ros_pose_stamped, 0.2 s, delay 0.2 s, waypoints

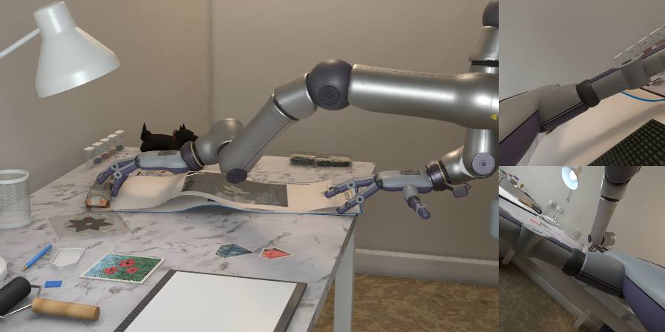R 334 275 716, 35 32 -88, 66 58 47, 106, tips 134 1 35, 29 123 134, 6 158 122, -21 151 116. L 764 543 735, 38 24 -89, -69 -58 -44, 106, tips 134 -1 35, 28 -108 138, 6 -144 130, -16 -103 134. Camera -645 1591 1284, 69 -68 -26, -70 -71 0
right_pose: {position: {x: 0.3336, y: 0.2754, z: 0.7163}, orientation: {x: 0.400, y: 0.883, z: 0.225, w: 0.096}}
right_gripper: {position: 0.1056}
right_thumb: {thumb_x: 0.1341, thumb_y: 0.0010, thumb_z: 0.0348}
right_index: {index_x: 0.0293, index_y: 0.1235, index_z: 0.1338}
right_middle: {middle_x: 0.0055, middle_y: 0.1581, middle_z: 0.1223}
right_ring: {ring_x: -0.0212, ring_y: 0.1507, ring_z: 0.1162}
left_pose: {position: {x: 0.7641, y: 0.5425, z: 0.7347}, orientation: {x: -0.879, y: 0.417, z: -0.123, w: 0.194}}
left_gripper: {position: 0.1056}
left_thumb: {thumb_x: 0.1344, thumb_y: -0.0015, thumb_z: 0.0350}
left_index: {index_x: 0.0277, index_y: -0.1081, index_z: 0.1383}
left_middle: {middle_x: 0.0055, middle_y: -0.1444, middle_z: 0.1303}
left_ring: {ring_x: -0.0164, ring_y: -0.1025, ring_z: 0.1336}

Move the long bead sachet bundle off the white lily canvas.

right_pose: {position: {x: 0.3326, y: 0.2739, z: 0.7107}, orientation: {x: 0.397, y: 0.891, z: 0.202, w: 0.090}}
right_index: {index_x: 0.0282, index_y: 0.1152, index_z: 0.1373}
right_middle: {middle_x: 0.0055, middle_y: 0.1570, middle_z: 0.1225}
right_ring: {ring_x: -0.0209, ring_y: 0.1505, ring_z: 0.1163}
left_pose: {position: {x: 0.7611, y: 0.5399, z: 0.7405}, orientation: {x: -0.882, y: 0.417, z: -0.120, w: 0.182}}
left_thumb: {thumb_x: 0.1337, thumb_y: -0.0006, thumb_z: 0.0349}
left_index: {index_x: 0.0275, index_y: -0.1078, index_z: 0.1383}
left_middle: {middle_x: 0.0055, middle_y: -0.1426, middle_z: 0.1315}
left_ring: {ring_x: -0.0159, ring_y: -0.1013, ring_z: 0.1336}
